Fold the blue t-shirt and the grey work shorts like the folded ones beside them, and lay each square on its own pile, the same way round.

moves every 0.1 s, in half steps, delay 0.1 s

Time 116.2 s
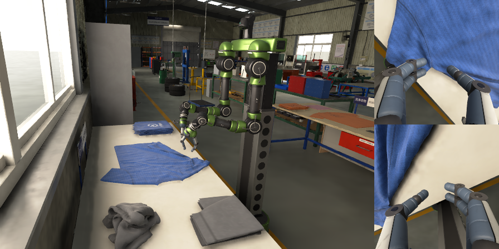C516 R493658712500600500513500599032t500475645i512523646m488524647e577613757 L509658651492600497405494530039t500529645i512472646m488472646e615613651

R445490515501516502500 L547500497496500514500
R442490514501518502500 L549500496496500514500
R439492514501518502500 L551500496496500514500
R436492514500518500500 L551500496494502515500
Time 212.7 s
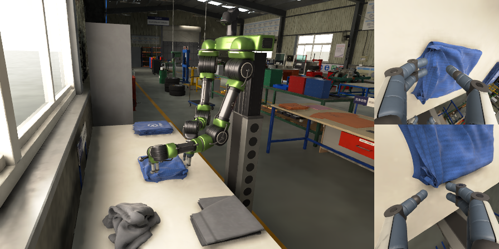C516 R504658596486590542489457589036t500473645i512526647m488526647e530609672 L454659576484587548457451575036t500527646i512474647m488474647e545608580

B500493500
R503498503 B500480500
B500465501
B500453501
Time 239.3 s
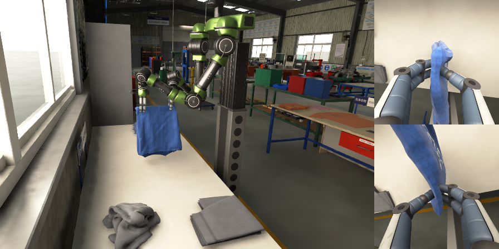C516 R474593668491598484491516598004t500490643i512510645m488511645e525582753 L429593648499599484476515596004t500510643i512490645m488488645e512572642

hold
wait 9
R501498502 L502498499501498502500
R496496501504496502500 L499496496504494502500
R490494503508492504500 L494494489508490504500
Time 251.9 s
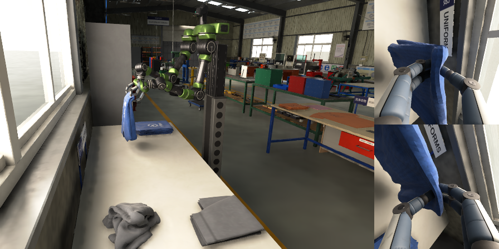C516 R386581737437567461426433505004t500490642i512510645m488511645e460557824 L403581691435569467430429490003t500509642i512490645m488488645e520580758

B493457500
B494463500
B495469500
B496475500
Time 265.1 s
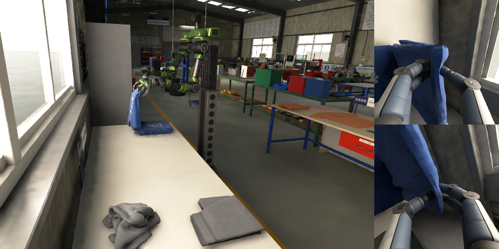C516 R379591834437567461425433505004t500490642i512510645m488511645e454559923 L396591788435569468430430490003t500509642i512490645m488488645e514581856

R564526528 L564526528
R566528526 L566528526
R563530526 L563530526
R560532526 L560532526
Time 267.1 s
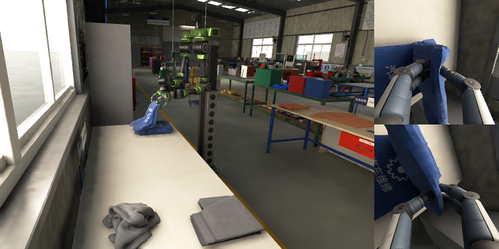C516 R419621849438568461425434505004t500490642i512510645m488511645e481579948 L436621803436570468429431490003t500509642i512490645m488488645e545580883

R518518509 L518516509
hold
hold
hold
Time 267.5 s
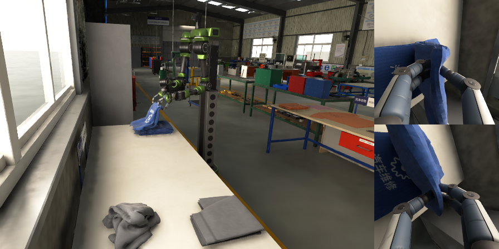C516 R421623850438568461425434505004t500490642i512510645m488511645e482579949 L438623804436570468429431490003t500509642i512490645m488488645e546579884

hold
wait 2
R509506505 L509506505
R516514507 L516514507
R525524511 L525524511
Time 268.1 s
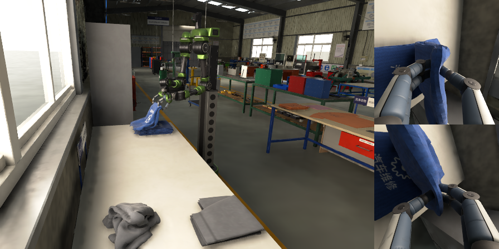C516 R422624850438568461425434505004t500490642i512510645m488511645e482580950 L439624804436570468429431490003t500509642i512490645m488488645e546579885

R529528513 L529530513
R533534512500500500500 L531534513
R534538513 L534538513
R537544514 L537542514
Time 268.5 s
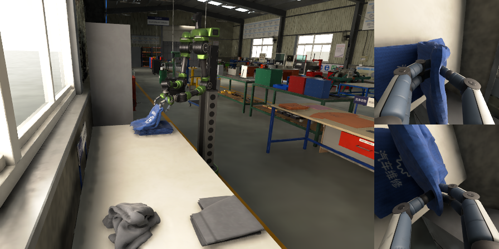C516 R427629852438568461425434505004t500490642i512510645m488511645e484580953 L444629806436570468429431490003t500509642i512490645m488488645e547578887

R538546515 L538546515
R538548515 L538548515
R540552517 L538550515
R538554518 L538552515
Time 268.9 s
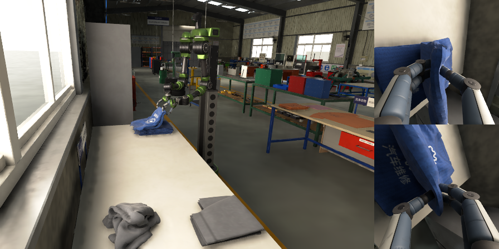C516 R432637854438568461425434505004t500490642i512510645m488511645e487581956 L450637808436570468429431491003t500509642i512490645m488488645e548578890

R538554515498500501500 L538556515
R537556516 L537556514500500503500
R536556515 L536558515
R534556513500500503500 L534556513
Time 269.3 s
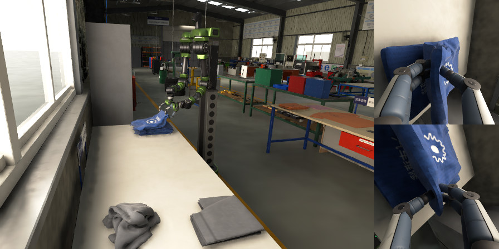C516 R438646856438568461425434505004t500490642i512510645m488511645e488582959 L455646810435570468429430491003t500509642i512490645m488488645e546578892

R531556513 L531556513500498503500
R529554513498498504500 L527554511498498504500
R526552512 L525552511
R523550509498498504500 L523548509498500504500
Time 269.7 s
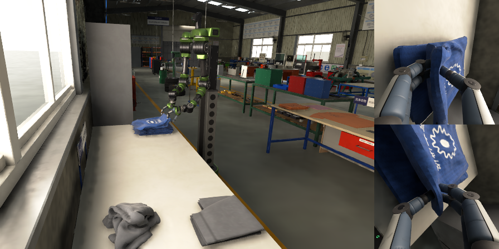C516 R442655858436566461426433506004t500490642i512510645m488511645e489582960 L460655812434568467431429491003t500509642i512490645m488488645e543578891

R522546508 L520544509
R518540506498500504500 L519540508
R514534507 L515534506500500503500
R511522507 L511522504
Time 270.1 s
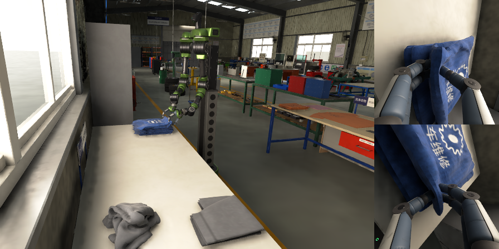C516 R445662859435565460428431506004t500490642i512510645m488511645e490582960 L463662813433567467432428491003t500509642i512490645m488488645e541579890

R507512505
hold
hold
hold
hold
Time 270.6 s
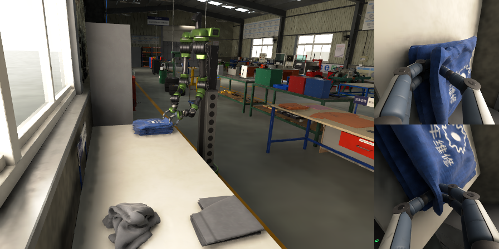C516 R446663859435565460428431506004t500490643i512511645m488512646e490582960 L463663813433567467432427491004t500510642i512489645m488488645e540579889

R501500502t500522488i500482492m500480491 L501500502t500479488i500518491m500519491
Rt500510496i500492497m500490496 Lt500491495i500508496m500509496
R504500502t500494502i500505501m500504500 L504500502t500506502i500495501m500496501
R505498503t500490503i500508502m500507501 L505498503t500510503i500492501m500493501
R508496504t500484503i500514501m500512501 L508496504t500515503i500487501m500487501
R508494504t500490502i500508501m500507501 L509496505t500511502i500492501m500489501
R511494504t500486501i500509500m500509500 L512494505t500510501i500492501m500484502
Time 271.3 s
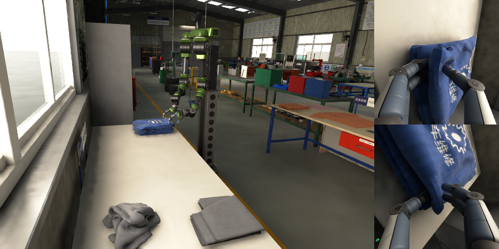C516 R447663860435565460428431506025t500479645i512522647m488521647e490582960 L464663813433567467432427491026t500523645i512478646m488481645e540579890

R514494504i500503500m500503500 L514494507t500504500i500496500
R518494506t500485500i500506500m500506500 L516492507t500505500i500494500m500483501
R522492508i500503500 L519492508t500503500
R523492509t500486500i500507500m500507500 L524490507t500505500i500494500m500486500
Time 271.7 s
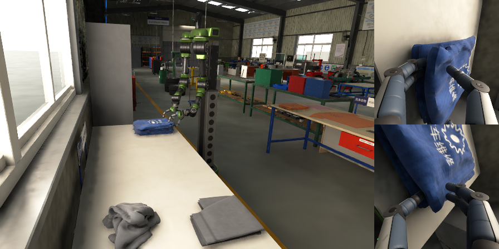C516 R449662860435565460428431506041t500469645i512527647m488527647e491582962 L467662814433567467432427491043t500529646i512472647m488466647e539578892

R527492511t500488500i500505500 L528490508t500504500i500495500m500498500
R530488511t500496500i500506500m500505500 L530488511t500505500i500495500m500502500
R536486512t500503500 L533486512m500505500
R537480514t500506500i500502500m500502500 L532480505
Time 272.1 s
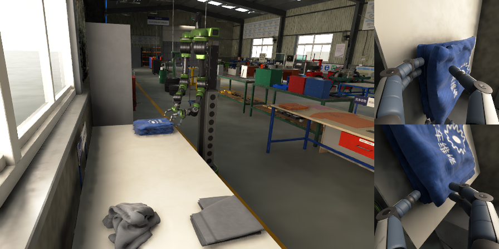C516 R454660862435565460428431506056t500460645i512533647m488533647e492582965 L471660816433567467432427491052t500534646i512467647m488464647e537577897

R534472513 L529472494499502498500
R525464508497506497500 L519468485499506493500
R513460503496512493500 L508464478501510486500m500501500
R502456499494518487500 L498464473503514479500
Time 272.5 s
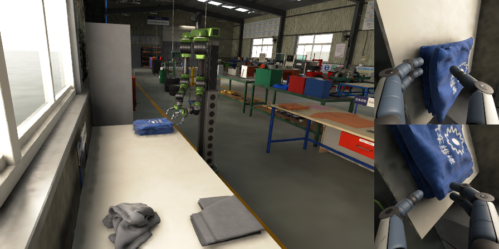C516 R458656863435565461427432508052t500464645i512534647m488533647e492583968 L474656814434569469430429493052t500535646i512466647m488465647e534577899

R493452495493522485500 L496464470504516476500
R491448492492526484500 L495462468505518475500
R488448492490528482500 L495462468505518475500
R484450490491528479500 L496462470505516475500
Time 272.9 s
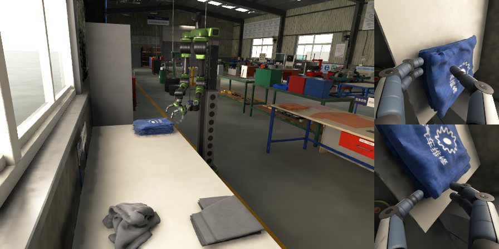C516 R457649863436569466424438519052t500465645i512534647m488533647e492583969 L474651810440576476422438498052t500535646i512466647m488466647e535577898

R480452488491530479500 L493462472504516476500
R474452485491530479500 L481464474502514480500
R469454481489532478500 L467464478500510484500
R464454478489532478500 L454464478500508487500
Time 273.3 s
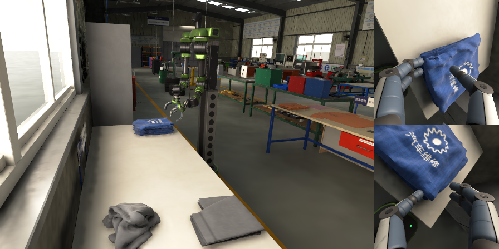C516 R453641860440575473421450537052t500465645i512534647m488533647e492582965 L471645805449584482414449504052t500535646i512466647m488466647e536579893

R460456476489532478500 L445462478501506489500
R454458476489532478500 L440460477501506489500
R450462474491532479500 L437458477501506489500
R447466474491530479500 L434456477500508487500
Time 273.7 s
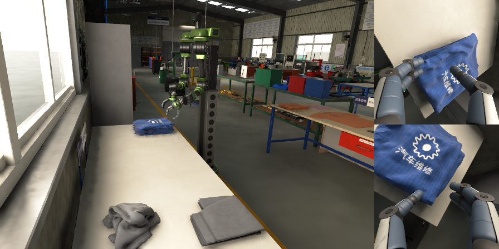C516 R446634856446581479424463553052t500465645i512534647m488533647e489582960 L462639801455588485411455507052t500535646i512466647m488466647e538580886

R446470472489530480500 L433456475500508487500
R447474471490528482500 L434456477500508487500
R449478472492526484500 L438458478501506489500
R451480475492524484500 L442460480501506489500
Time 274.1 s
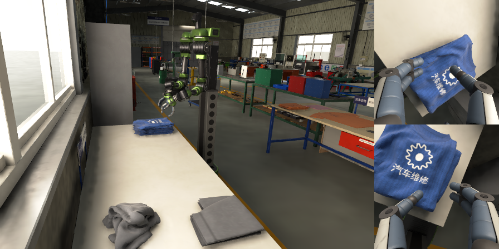C516 R438630851452586483430473566052t500465645i512534647m488533647e485580952 L452633797461591487408462510052t500535646i512466647m488466647e535582876

R455484477491520486500 L449464482500506490500
R469490487495514491500 L465474490
hold
R496496501499504498500
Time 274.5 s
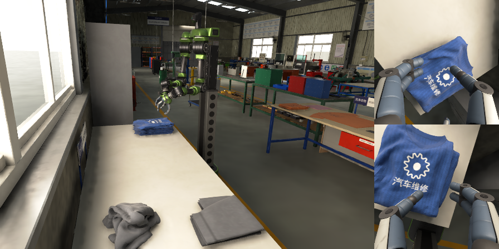C516 R432629848455588485435480573052t500465645i512534647m488533647e482579948 L445629795465593488407466513052t500535646i512466647m488466647e531582870

L500496503500500500500
hold
hold
hold
